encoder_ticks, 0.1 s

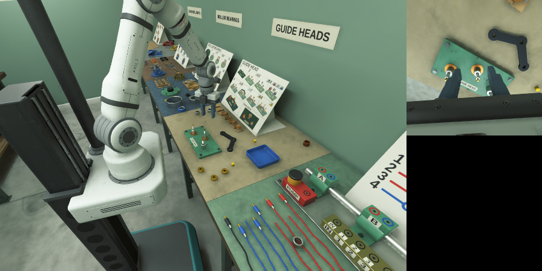R joints -37 25 120 -1 35 -8, 416 263 131, 0 -1 -100, 70 -71 1, 45. Torso joints 568. Base. Camera 222 -574 637, 15 79 -59, 97 -23 -6
1631,2328,3418,2040,2448,1962,45,568,0,0,2048

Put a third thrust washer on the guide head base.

1614,2387,3305,2040,2501,1990,45,568,0,0,2048
